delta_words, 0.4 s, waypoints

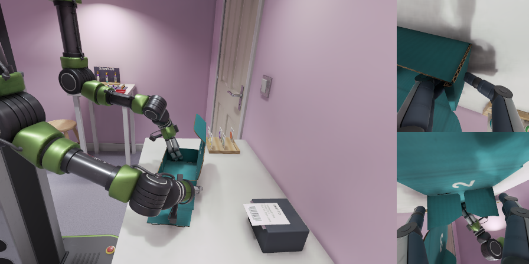R -41 446 577, -12 54 83, -99 -8 -9, 126, tips 0 -80 143, 12 73 147, -12 80 143. L -51 461 801, 42 87 -26, 5 27 96, 3, tips 0 9 139, 12 -10 142, -12 -12 143. Base. Camera 1304, 3 39 92, 100 -7 0

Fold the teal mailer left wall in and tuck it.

R left 10 up 33 near 20 tipaway 4 cw 6 tipright 3 close 13t500516502i500488500m500485503 L left 1 down 9 near 3 tipleft 1 close 3t500484492i500512495m500515494 B500500500
